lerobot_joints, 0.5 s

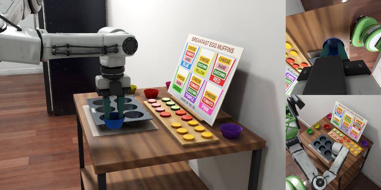R joints 90 77 -102 121 -107 86 -73, 625 -161 94, 0 0 -100, -96 -28 0, 30. Torso joints 519. Base. Camera 699 -1043 442, 1 95 -31, 100 -1 0
{"j1.pos": 90.3, "j2.pos": 77.4, "j3.pos": -102.4, "j4.pos": 121.0, "j5.pos": -107.3, "j6.pos": 86.3, "j7.pos": -73.4, "grip.pos": 32, "t1.pos": 518.6, "forward.pos": 0.0, "left.pos": 0.0, "turn_left.pos": 0.0}

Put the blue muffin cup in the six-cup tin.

{"j1.pos": 71.8, "j2.pos": 71.5, "j3.pos": -100.9, "j4.pos": 127.5, "j5.pos": -111.2, "j6.pos": 93.1, "j7.pos": -49.1, "grip.pos": 34, "t1.pos": 519.1, "forward.pos": 0.1, "left.pos": 0.1, "turn_left.pos": 0.0}
